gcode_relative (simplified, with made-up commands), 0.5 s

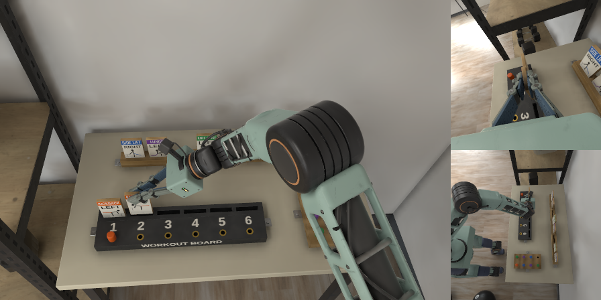R 488 430 948, 1 79 -61, 100 -1 0, 9. Base. Camera 8 281 1757, 60 -8 -80, -8 -100 3

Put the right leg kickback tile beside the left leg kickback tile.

G91 G1 X-0.5 Y2.1 Z-7.2 A-0.4 B-0.4 C-0.5 S0.0
